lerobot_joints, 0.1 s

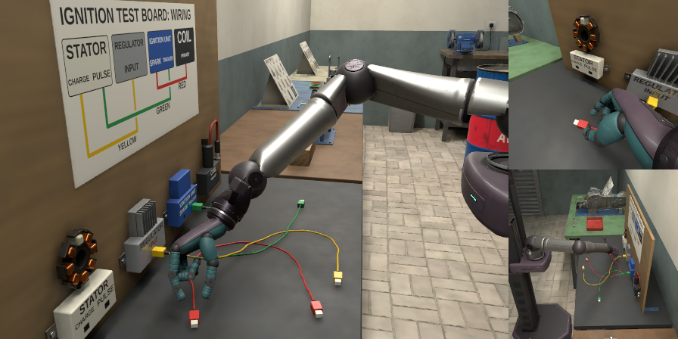R joints 20 85 60 76 -54 13 24, 645 287 44, -20 55 -81, 94 35 1, 16, tips 15 26 125, 15 69 126, 6 44 74, -10 40 66, -21 39 59. Torso joints 698. Base. Camera 383 954 515, 21 -92 -32, -98 -22 0
{"j1.pos": 20.0, "j2.pos": 84.6, "j3.pos": 59.6, "j4.pos": 76.2, "j5.pos": -53.9, "j6.pos": 13.3, "j7.pos": 23.9, "grip.pos": 16, "thumb_x.pos": 15.3, "thumb_y.pos": 25.6, "thumb_z.pos": 124.7, "index_x.pos": 15.3, "index_y.pos": 68.6, "index_z.pos": 125.6, "middle_x.pos": 6.5, "middle_y.pos": 43.9, "middle_z.pos": 73.9, "ring_x.pos": -9.7, "ring_y.pos": 40.3, "ring_z.pos": 65.8, "little_x.pos": -21.5, "little_y.pos": 39.5, "little_z.pos": 59.3, "t1.pos": 698.3, "forward.pos": 0.0, "left.pos": 0.0, "turn_left.pos": 0.0}

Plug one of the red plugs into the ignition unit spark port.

{"j1.pos": 20.0, "j2.pos": 85.4, "j3.pos": 60.4, "j4.pos": 75.6, "j5.pos": -53.8, "j6.pos": 14.5, "j7.pos": 23.0, "grip.pos": 16, "thumb_x.pos": 15.5, "thumb_y.pos": 25.6, "thumb_z.pos": 124.8, "index_x.pos": 15.3, "index_y.pos": 67.9, "index_z.pos": 125.5, "middle_x.pos": 6.4, "middle_y.pos": 44.0, "middle_z.pos": 74.1, "ring_x.pos": -9.8, "ring_y.pos": 40.3, "ring_z.pos": 65.3, "little_x.pos": -20.9, "little_y.pos": 39.5, "little_z.pos": 58.9, "t1.pos": 698.3, "forward.pos": 0.0, "left.pos": 0.0, "turn_left.pos": 0.0}
